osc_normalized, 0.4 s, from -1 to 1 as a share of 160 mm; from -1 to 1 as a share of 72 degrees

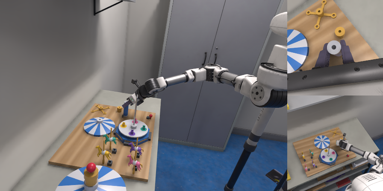R 836 -246 94, 62 -26 -74, -38 -92 0, 26. Base. Camera 681 696 611, 6 -91 -42, -99 -12 12

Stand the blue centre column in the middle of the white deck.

[-0.019, 0.038, 0.225, 0.000, 0.000, 0.000, 0.59, 0.000, 0.000, 0.000]
